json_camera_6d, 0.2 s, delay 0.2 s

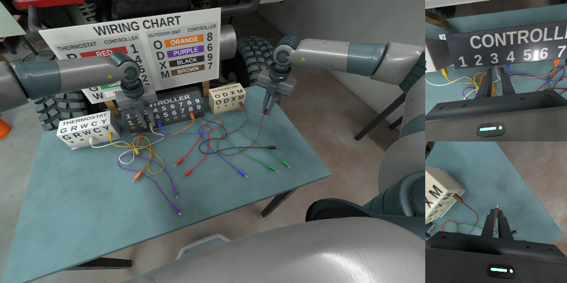R 231 -133 762, 1 57 82, 84 45 -32, 11. L -264 -75 739, -1 55 83, 93 -29 21, 22. Base. Camera 631, 0 -58 -82
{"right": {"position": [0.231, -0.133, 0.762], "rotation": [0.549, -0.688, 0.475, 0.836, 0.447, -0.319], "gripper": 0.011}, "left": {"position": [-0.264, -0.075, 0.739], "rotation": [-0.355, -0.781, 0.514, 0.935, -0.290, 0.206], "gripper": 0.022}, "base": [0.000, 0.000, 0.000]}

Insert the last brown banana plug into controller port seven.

{"right": {"position": [0.084, -0.123, 0.751], "rotation": [0.195, -0.810, 0.552, 0.981, 0.158, -0.114], "gripper": 0.000}, "left": {"position": [-0.273, -0.058, 0.709], "rotation": [-0.907, -0.343, 0.245, 0.422, -0.739, 0.525], "gripper": 0.022}, "base": [0.000, 0.000, 0.000]}
